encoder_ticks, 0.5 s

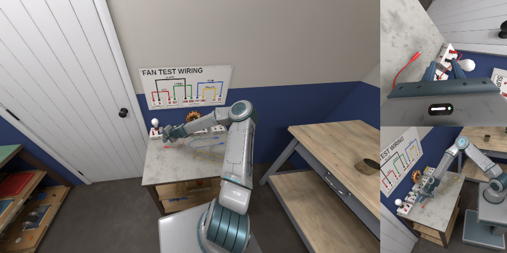R joints 39 63 58 111 33 -13 -4, 662 141 115, 58 51 -63, 48 42 77, 40. Torso joints 553. Base. Head -16 42. Camera 4 127 771, 72 -20 -67, -27 -96 0
2496,2764,2710,3315,2424,1896,1999,40,553,0,0,2048,1870,2526

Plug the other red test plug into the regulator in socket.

2509,2756,2612,3268,2690,2167,2276,40,553,0,0,2048,1869,2524
